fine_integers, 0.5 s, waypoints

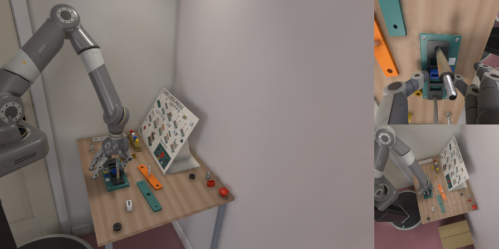R 376 -173 830, 1 10 -99, -86 50 5, 34, tips 0 -30 176, 30 95 176, 0 28 178, -30 98 176. Base. Camera -228 -884 1543, 77 45 -46, 54 -84 9
37581,-17328,82995,-15379,26711,1311,3442,0,-3010,17584,3034,9519,17629,0,2762,17816,-3034,9752,17550,0,0,0

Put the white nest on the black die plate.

37551,-17370,83823,-15372,26685,1193,4181,0,-3353,17584,3034,12297,15882,0,3126,17816,-3034,12348,15760,-1,0,2
